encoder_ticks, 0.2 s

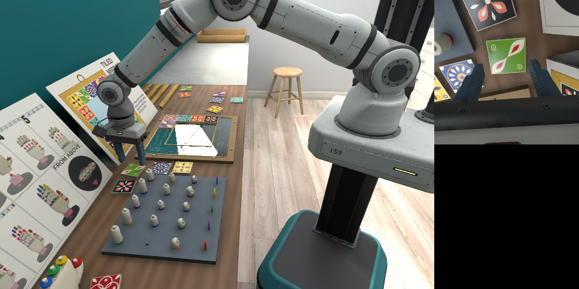R joints 56 61 69 0 50 -74, 439 -558 44, -1 0 -100, 32 -95 0, 61. Torso joints 505. Base. Camera 822 43 502, -69 -50 -53, -57 82 -3
2683,2742,2833,2045,2621,1204,61,505,0,0,2048

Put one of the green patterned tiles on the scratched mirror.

2683,2760,2823,2045,2613,1210,61,505,0,0,2048
